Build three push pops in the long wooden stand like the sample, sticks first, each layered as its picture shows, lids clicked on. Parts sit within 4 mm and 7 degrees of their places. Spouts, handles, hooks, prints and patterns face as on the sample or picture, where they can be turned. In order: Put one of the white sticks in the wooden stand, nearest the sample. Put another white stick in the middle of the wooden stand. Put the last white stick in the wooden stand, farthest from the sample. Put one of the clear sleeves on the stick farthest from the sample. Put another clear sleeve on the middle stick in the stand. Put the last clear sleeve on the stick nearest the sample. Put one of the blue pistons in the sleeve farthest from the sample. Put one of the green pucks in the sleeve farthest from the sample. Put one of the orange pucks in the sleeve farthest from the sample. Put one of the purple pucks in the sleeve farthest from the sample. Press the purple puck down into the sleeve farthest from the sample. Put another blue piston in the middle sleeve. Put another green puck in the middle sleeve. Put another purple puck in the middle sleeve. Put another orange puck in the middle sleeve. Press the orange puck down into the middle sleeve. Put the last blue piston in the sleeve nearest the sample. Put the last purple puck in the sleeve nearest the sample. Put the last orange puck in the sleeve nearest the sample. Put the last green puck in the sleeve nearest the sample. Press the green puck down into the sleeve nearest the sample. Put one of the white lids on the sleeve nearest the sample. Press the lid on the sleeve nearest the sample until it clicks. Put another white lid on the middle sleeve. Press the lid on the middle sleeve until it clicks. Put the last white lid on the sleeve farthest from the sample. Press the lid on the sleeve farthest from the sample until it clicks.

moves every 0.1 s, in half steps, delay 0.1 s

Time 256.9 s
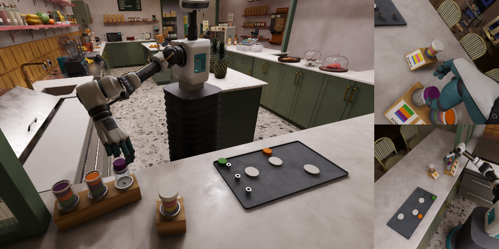C529 R448596376500600500572500430055t515512624i524582625m506582626r490540566l479540559e423567469

R605496544502474499500
R606500545502474499500
R606506545500474500500
R605508544500474500500
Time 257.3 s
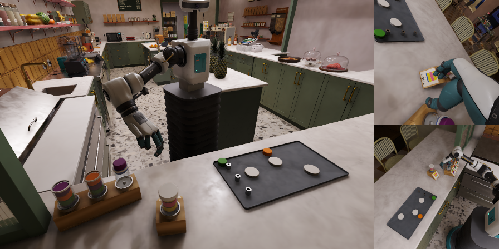C529 R470596385500600500584500445055t515512624i524582625m506582626r490540566l478539560e426572469

R605510544499474498500
R605514544502474499500
R604516542502474499500
R604516542500474500500
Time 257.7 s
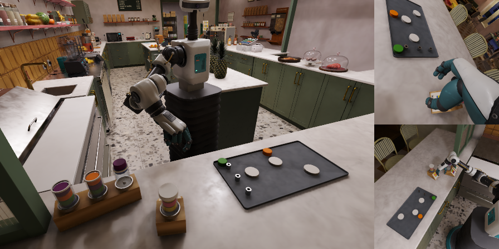C529 R493599394500600500593500463055t515512624i524582625m506582626r490540566l478539560e438584466

R602518543500474500500
R602520543500476500500
R601522542500476500500
R602522543500476500500
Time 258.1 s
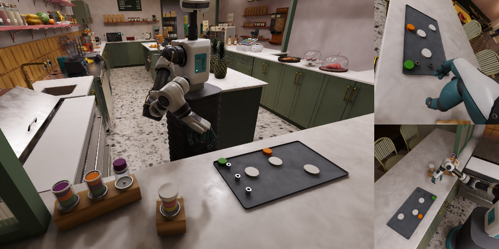C529 R515604402500600500598500481055t515512624i524582625m506582626r490540566l478539560e459595466

R602524543500476500500
R601524542500476500500
R601526542500476500500
R601526542499476498500
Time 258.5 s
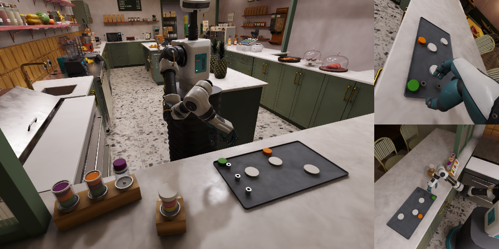C529 R537610411500600501600500499055t515512624i524582625m506582626r490540566l478539560e482601470

R599528543499476498500
R601528545500476500500
R601528542498478501500
R599530540498480501500
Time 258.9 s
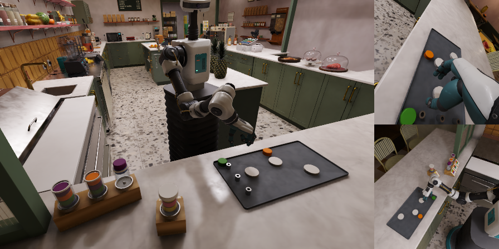C529 R559617420500600501599500517055t515512624i524582625m506582626r490540566l478539560e504602476

R601530542499480498500
R599530543499480498500
R598530542499482498500
R592528539500484500500
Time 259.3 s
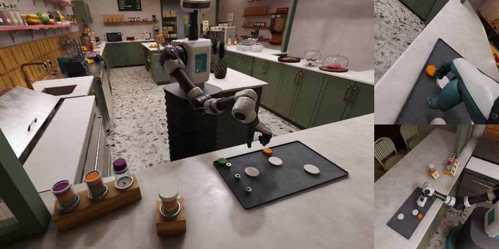C529 R580624428500600500595500532055t515512624i524582625m506582626r490540566l478539560e520597483

R577520533500490500500
R554510525499494498500
R527504516
hold
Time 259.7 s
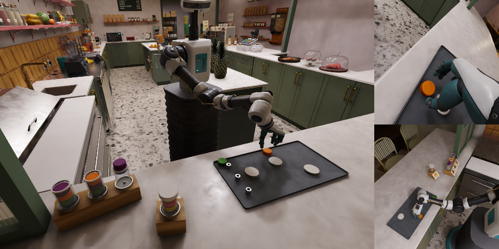C529 R595629434500600500592500539055t515512624i524582625m506582626r490540566l478539560e529590485

R500498503
hold
R501500502
R501516502
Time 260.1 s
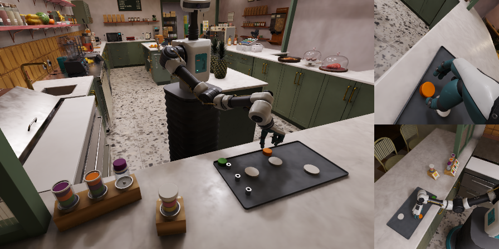C529 R595629434500600500592500538055t515512624i524582625m506582626r490540566l478539560e530590486

R501536502
R500544503
R500538503
R500522503
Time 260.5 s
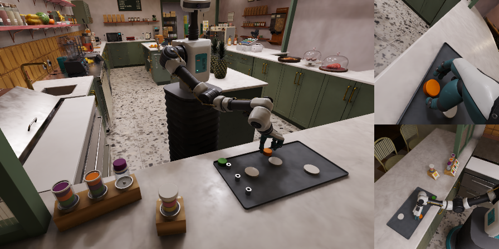C529 R595637434500600500592500538055t515512624i524582625m506582626r490540566l478539560e529590486

hold
hold
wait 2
Rt500505500i500495500m500495500
hold
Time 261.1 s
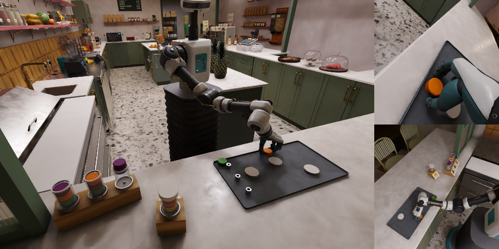C529 R595639434500600500592500538055t515512624i524582625m506582626r490540566l478539560e529590486

Rt500505500i500495500m500495500
Rt500504500i500495500m500494500
Rt500504500i500495500m500494500
Rt500504500i500495500m500494500
